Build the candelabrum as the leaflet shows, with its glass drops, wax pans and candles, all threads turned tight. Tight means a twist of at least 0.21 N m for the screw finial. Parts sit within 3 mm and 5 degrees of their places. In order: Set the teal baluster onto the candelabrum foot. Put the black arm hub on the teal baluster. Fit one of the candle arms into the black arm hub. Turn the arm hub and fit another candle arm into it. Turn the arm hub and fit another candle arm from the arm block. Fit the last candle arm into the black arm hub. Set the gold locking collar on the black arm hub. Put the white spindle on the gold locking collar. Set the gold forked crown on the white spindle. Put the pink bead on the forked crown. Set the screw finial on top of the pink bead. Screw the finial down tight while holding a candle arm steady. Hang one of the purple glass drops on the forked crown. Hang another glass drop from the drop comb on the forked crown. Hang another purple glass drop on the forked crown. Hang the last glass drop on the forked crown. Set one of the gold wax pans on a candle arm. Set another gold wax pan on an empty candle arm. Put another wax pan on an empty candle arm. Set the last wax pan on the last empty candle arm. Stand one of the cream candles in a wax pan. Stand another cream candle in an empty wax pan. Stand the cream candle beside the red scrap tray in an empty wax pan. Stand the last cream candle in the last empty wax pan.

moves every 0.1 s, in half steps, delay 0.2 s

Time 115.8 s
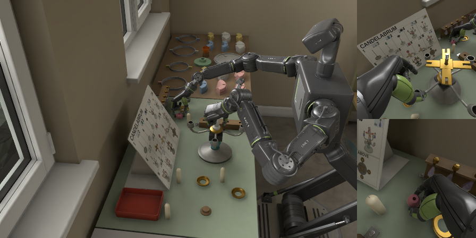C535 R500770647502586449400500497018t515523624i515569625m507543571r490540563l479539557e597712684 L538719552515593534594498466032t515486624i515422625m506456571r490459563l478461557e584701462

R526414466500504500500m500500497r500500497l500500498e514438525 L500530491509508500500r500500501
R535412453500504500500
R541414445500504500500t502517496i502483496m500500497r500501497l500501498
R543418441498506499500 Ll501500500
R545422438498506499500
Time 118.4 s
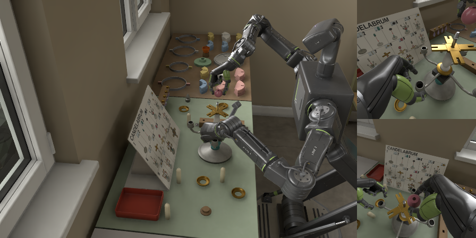C535 R543699583493587451401500514019t515523624i515569625m507545563r490543556l478542551e598660677 L536730547524585547588501453032t515486624i515422625m506456574r490460566l479461559e594707455

hold
Rt501518496 L503498504
hold
hold
R502500483
R499502466
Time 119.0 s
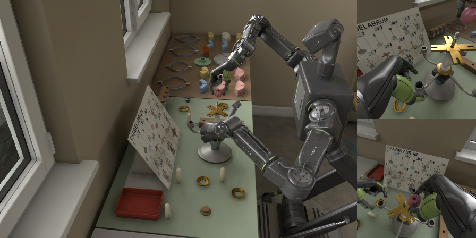C535 R543699583493587451401500514019t515523624i515569625m507545563r490543556l478542551e598660677 L537730547524585547588501453032t515486624i515422625m506456574r490460566l479461559e594707455

R498506463
R499508475
R501506489
R503504499
R503504504
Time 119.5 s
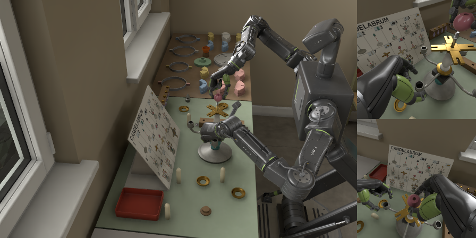C535 R542701577493587451401500514019t515523624i515569625m507545563r490543556l478542551e594659671 L537730547524585547588501453032t515486624i515422625m506456574r490460566l479461559e594707455

R503506504
R504506502
R502506501
hold
hold
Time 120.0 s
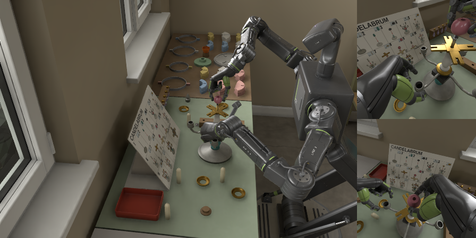C535 R542703576493587451401500514019t515523624i515569625m507545563r490543556l478542551e593660671 L537730547524585547588501453032t515486624i515422625m506456574r490460566l479461559e594707455

hold
R504516502
R504532502t500517495
R503536504e494512499
R504528502
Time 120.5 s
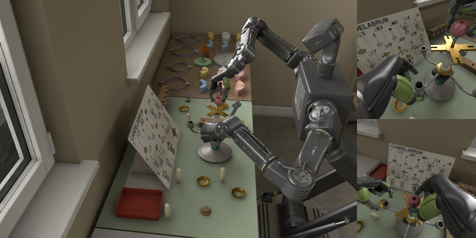C535 R542704576493587451401500514019t515523624i515569625m507545563r490543556l478542551e592661671 L537730547524585547588501453032t515486624i515422625m506456574r490460566l479461559e594707455

R504518502 L504496502
R504510502
hold
hold
hold
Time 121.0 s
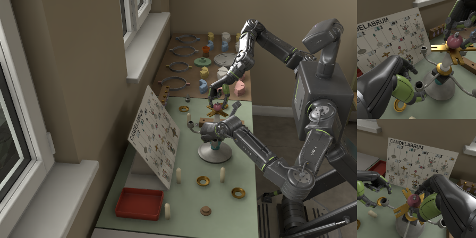C535 R542712576493587450401500514019t514524624i515569625m507545563r490543556l478542551e591664671 L537730547524585547588501453032t515486624i515422625m506456574r490460566l479461559e594707455

Rt500508498i501491498
R503496504t500499500i500499500
Rt500498500i500502500
R503494504t500496500i500504500
R504478511t500490500i500511500m500499503r500499502l500499501
R505464521t501483500i501520499m500499507r500497503l500500503
R505468543500498500500i501515499m500498507r500499505l500499503
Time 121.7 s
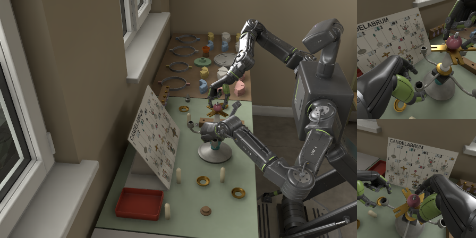C535 R543711576494587451401500514024t514520624i514573626m507545563r490543556l478542551e591664671 L537730547524585547588501453032t515486624i515422625m506456574r490460566l479461559e594707455

R505482561503498499500m500499507r500499503l501498506
R503490555502498501500t500497500i500501500m500500505r500500502
R503494539r500499505l500500503e524502528
R503498520l500500502
Rr500500504
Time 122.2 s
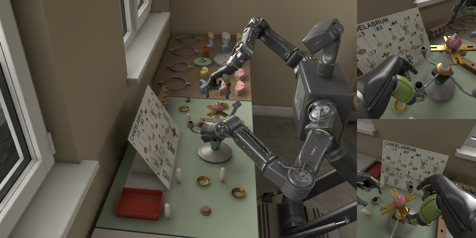C535 R543706588494587451401500513047t515504624i515590625m507543573r490541561l479539558e598664680 L537730547524585547588501453032t515486624i515422625m506456574r490460566l479461559e594707455

Ri500499500m500500501
Rr500500501
hold
Rt500498500i501503500m499500504
Rt500493501i503508501m498505523
Rt500488500i506513500m498522542
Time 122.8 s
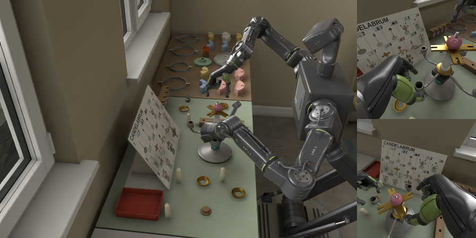C535 R543706589494587451401500513047t515504624i515589625m507543574r490540566l478539559e600664682 L537730547524585547588501453032t515486624i515422625m506456574r490460566l479461559e594707455

Rt501487499i506512499m501555544
Rt501491498i504506499m502553527
Ri503503500m501539508
Rm500517500
Rt500499500
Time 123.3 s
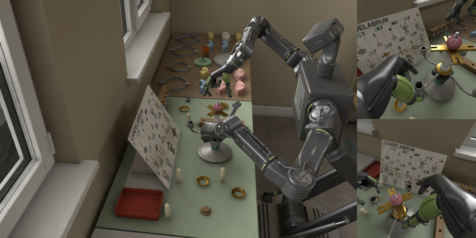C535 R543706589494587451401500513086t515491624i522604625m506579624r490540566l478539559e600664682 L537730547524585547588501453032t515486624i515422625m506456574r490460566l479461559e594707455

hold
hold
hold
R495508524504496500500t500505502i500494501m500494500
R487520547506490501500t500512501i500488500m500488499
